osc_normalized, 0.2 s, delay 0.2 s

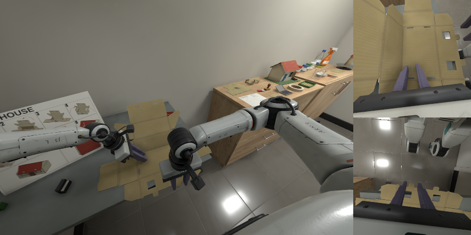R 323 -110 38, 0 0 -100, 2 100 0, 37. L 510 7 19, 4 -44 -90, -99 -11 0, 25. Base. Camera 147 -30 540, 72 -28 -64, -36 -93 0

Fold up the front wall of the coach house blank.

[0.005, -0.002, -0.059, 0.000, 0.000, 0.000, 0.46, 0.040, 0.000, 0.004, 0.000, 0.000, 0.000, 0.59, 0.000, 0.000, 0.000]
